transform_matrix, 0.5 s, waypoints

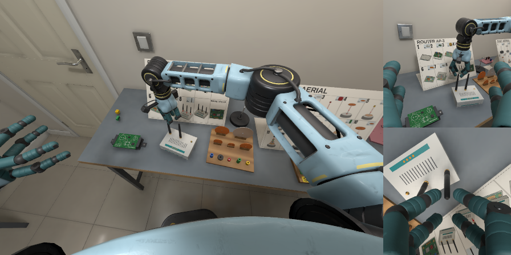R 512 25 998, 4 -7 -100, 87 49 0, 14, tips 19 -14 131, 19 15 132, -19 14 131, -19 -14 131. L 339 303 1181, 71 -70 -7, -70 -71 7, 112, tips 19 66 131, 19 -66 131, -19 -66 131, -19 66 131. Base. Camera 125 -9 1456, 57 -8 -81, -14 -99 0
right matrix: -0.485 0.873 0.039 0.512 0.871 0.487 -0.070 0.025 -0.080 0.000 -0.997 0.998; gripper: 0.014; thumb: 0.019 -0.014 0.131; index: 0.019 0.015 0.132; middle: -0.019 0.014 0.131; ring: -0.019 -0.014 0.131
left matrix: 0.099 -0.700 0.707 0.339 -0.002 -0.710 -0.704 0.303 0.995 0.069 -0.072 1.181; gripper: 0.112; thumb: 0.019 0.066 0.131; index: 0.019 -0.066 0.131; middle: -0.019 -0.066 0.131; ring: -0.019 0.066 0.131
base: 0.000 0.000 0.000

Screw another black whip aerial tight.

right matrix: -0.643 0.764 0.051 0.516 0.762 0.645 -0.063 0.026 -0.080 -0.002 -0.997 0.998; gripper: 0.000; thumb: 0.019 -0.008 0.131; index: 0.019 0.008 0.132; middle: -0.019 0.006 0.131; ring: -0.019 -0.006 0.131
left matrix: 0.099 -0.701 0.707 0.339 -0.002 -0.710 -0.704 0.303 0.995 0.068 -0.072 1.181
